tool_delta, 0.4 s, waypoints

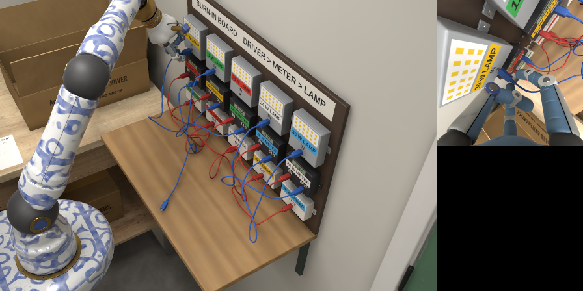R -94 790 1245, 47 84 29, -71 55 -44, 29, tips 0 28 102, 17 10 147, -16 10 147. Base. Camera 1053, 1 68 73, 100 -2 0

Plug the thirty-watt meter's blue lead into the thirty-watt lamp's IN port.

R500500499500500501488t500500500i489493496m511493496 B500500500
